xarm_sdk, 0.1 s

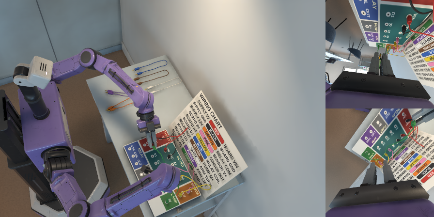R 481 -450 263, 17 23 -96, 46 84 28, 22. L 483 -251 194, 0 -70 -71, 100 0 0, 10. Base. Camera 256 -811 1454, 22 49 -84, 95 -32 6
right.set_servo_cartesian([481.0, -449.9, 262.6, 163.5, 2.3, 150.4])
right.set_gripper_position(202)
left.set_servo_cartesian([482.8, -250.5, 193.5, 180.0, 44.8, 89.9])
left.set_gripper_position(94)
base.move(0.0, 0.0, 0.0)

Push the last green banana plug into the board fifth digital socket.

right.set_servo_cartesian([482.1, -395.1, 282.1, 159.2, -14.4, 132.2])
left.set_servo_cartesian([483.4, -250.2, 193.2, 179.9, 44.8, 89.9])
left.set_gripper_position(3)
base.move(-0.1, 0.0, 0.0)
